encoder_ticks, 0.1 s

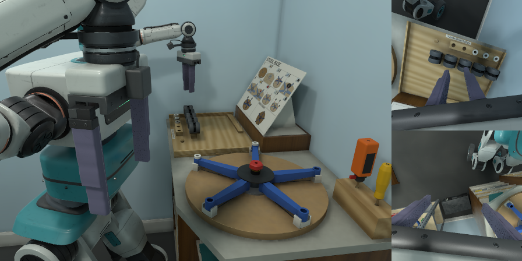R joints 149 70 -108 116 -54 115 -129, 300 -330 1123, 0 0 -100, 0 100 0, 128. L joints 70 127 -61 105 106 -99 28, 167 605 1004, 1 0 -100, -72 70 -1, 35. Torso joints 317. Base. Camera 481 -667 1350, -20 90 -39, 98 22 0
3742,2847,825,3365,1430,3359,577,128,2842,3497,1359,3248,3249,924,2369,35,317,0,0,2048

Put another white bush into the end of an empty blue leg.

3742,2847,825,3366,1430,3358,578,128,2865,3557,1298,3206,3235,941,2291,35,317,0,0,2048
